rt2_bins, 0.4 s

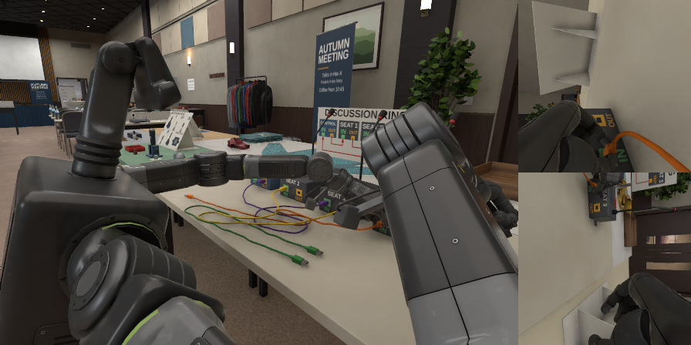R 472 -439 162, 31 -59 -74, 89 46 0, 18, tips 15 24 124, 15 71 126, 6 43 74, -10 40 66, -21 39 60. L 739 -128 43, 66 -6 -75, 0 100 -7, 1, tips 15 -35 123, 16 -58 124, 7 -45 63, -10 -43 56, -22 -42 51. Base. Camera 33 -520 365, 59 77 -24, 80 -61 0

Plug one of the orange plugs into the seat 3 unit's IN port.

0 128 128 128 128 128 128 207 128 128 128 128 128 128 128 128 128 128 128 128 128 128 128 128 128 128 128 128 128 248 125 156 142 123 102 142 128 128 128 128 128 128 128 128 128 128 128 128
